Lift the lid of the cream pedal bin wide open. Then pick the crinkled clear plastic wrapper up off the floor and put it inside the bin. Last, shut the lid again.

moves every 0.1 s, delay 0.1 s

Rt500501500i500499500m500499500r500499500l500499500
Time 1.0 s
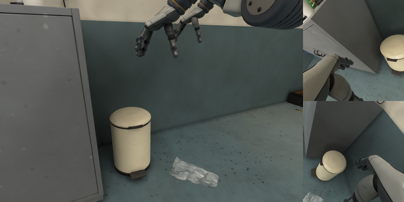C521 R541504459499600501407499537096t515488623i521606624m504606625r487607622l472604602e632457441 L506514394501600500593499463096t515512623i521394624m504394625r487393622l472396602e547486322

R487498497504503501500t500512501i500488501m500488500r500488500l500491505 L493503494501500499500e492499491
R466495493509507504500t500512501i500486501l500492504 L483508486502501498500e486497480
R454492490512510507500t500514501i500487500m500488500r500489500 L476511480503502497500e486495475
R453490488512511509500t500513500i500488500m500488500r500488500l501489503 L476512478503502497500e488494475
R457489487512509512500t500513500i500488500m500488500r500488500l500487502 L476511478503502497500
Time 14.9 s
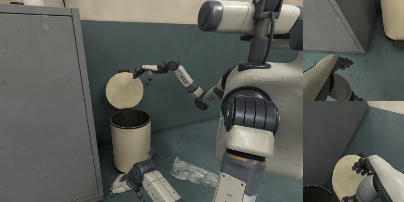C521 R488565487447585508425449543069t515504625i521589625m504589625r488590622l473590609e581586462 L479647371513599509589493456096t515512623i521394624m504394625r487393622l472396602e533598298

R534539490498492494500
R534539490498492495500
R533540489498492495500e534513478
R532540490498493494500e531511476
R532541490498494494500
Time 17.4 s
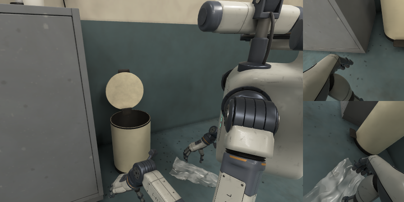C521 R566681454497600496400498509069t515504625i521589625m504589625r487590622l473590609e623594415 L479647371513599509589493456096t515512623i521394624m504394625r487393622l472396602e533598298

R502510498e497501502
hold
hold
R500499501
hold
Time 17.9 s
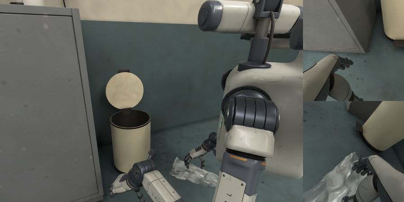C521 R567686453500600497400500509069t515504625i521589625m504589625r488590622l473590609e622595415 L479647371512599509589493456096t515512623i521394624m504394625r487393622l472396602e533598298

hold
R500499501
hold
hold
hold
R501517500t500504500i500494500m500495500r500495500l500493500
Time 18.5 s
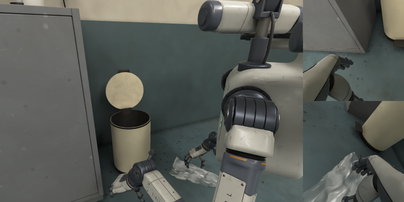C521 R567686453500600497400500509069t515504625i521589625m504589625r488590622l473590609e622595416 L479647371513599509589493456096t515512623i521394624m504394625r487393622l472396602e533598298

R501532499
R500531498t500504500i500494500m500495500r500495500l500494500
R500520499t500504500i500495500m500495500r500495500l500494500
R500512500t500504500i500495500m500495500r500495500l500494500
R500507500t500504500i500495500m500495500r500495500l500494500
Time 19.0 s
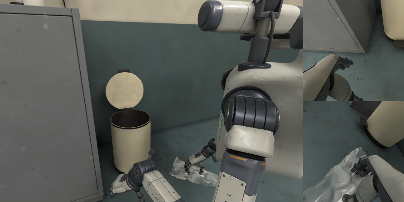C521 R568698453500600497400500509056t515510625i521580625m504582626r488582622l473579609e614600418 L479647371512599509589493456096t515512623i521394624m504394625r487393622l472396602e533598298

Rt500504500i500495500m500495500r500495500l500494500
Rt500504500i500495500m500495500r500495500l500494500
Rt500504500i500496500m500495500r500495500l500495500
Rt500505500i500496500m500495500r500495500l500495500
Rt500505500i500496500m500495500r500495500l500495500
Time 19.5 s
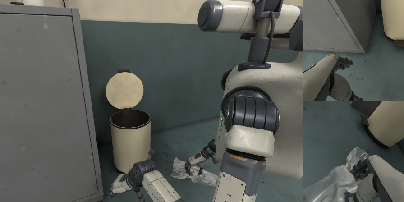C521 R568699453500600497400500509041t515517625i521572625m504573626r488573622l473569609e612600418 L479647371513599509589493456096t515512623i521394624m504394625r487393622l472396602e533598298

Rt500505500i500496500m500495500r500495500l500495500
Rt500505500i500496500m500495500r500495500l500495500
R500501499t500506500i500496500m500495500r500494500l500496500
Rt500506500i500496500m500494500r500494500l500496500
Rt500506500i500496500m500494500r500494500l500496500
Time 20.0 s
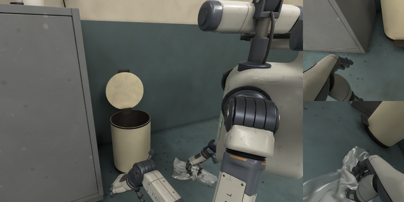C521 R568700453500600497400500509025t515525625i521566625m504565626r488565622l472562609e612600418 L479647371512599509589493456096t515512623i521394624m504394625r487393622l472396602e533598298

Rt500506500i500496500m500494500r500494500l500496500
Rt500506500i500496500m500494500r500494500l500496500
Rt500506500i500496501m500494500r500494500l500495500
R500502500t500506499i500496500m500494499r500494500l500495500
R500503500t500506500i500494500m500494500r500494500l500495500
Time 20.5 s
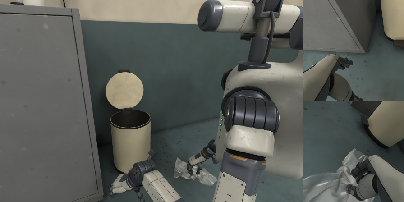C521 R567700453500600497400500509010t515533625i521560626m504556626r488556622l472555609e612600418 L479647371512599509589493456096t515512623i521394624m504394625r487393622l472396602e533598298

Rt500506500i500494500m500495500r500494500l500495500
Rt500504500i500494500m500495500r500494499
R501502499t500500499i500493499m500495500
Ri500493499m500496500
R500501500t500502499m500499500r500499500
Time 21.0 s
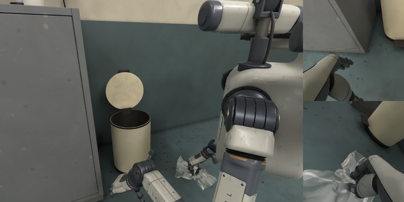C521 R567700453500600497400501509000t515535625i521551626m504548625r487548621l472550609e612600418 L479647371513599509589493456096t515512623i521394624m504394625r487393622l472396602e533598298

R501499500t501514497i500495498m500499499
R501493500t502526491i499490495m500496497
R499483501t504535484i498484492m501492495
R496471504
R493463505
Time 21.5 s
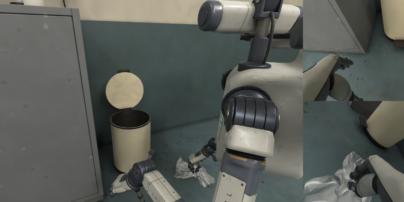C521 R567695453500600497400501509000t515540624i522551626m505549625r487547621l472549609e615599417 L479647371513599509589493456096t515512623i521394624m504394625r487393622l472396602e533598298

R491460505
R490460507
R487461510
R487468509
R493484505
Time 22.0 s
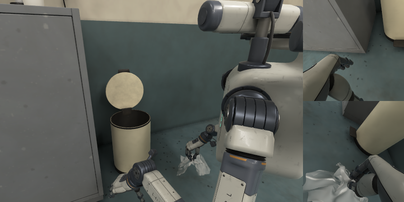C521 R562673457500600498400500508000t515540624i522552626m505549625r487547621l472549609e626592418 L479647371513599509589493456096t515512623i521394624m504394625r487393622l472396602e533598298

hold
hold
hold
hold
hold
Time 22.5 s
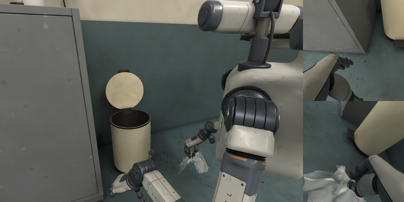C521 R561671458500600497400500509000t515540624i522552626m505549625r487547621l472549609e627591419 L479647371513599509589493456096t515512623i521394624m504394625r487393622l472396602e533598298

hold
hold
hold
hold
hold
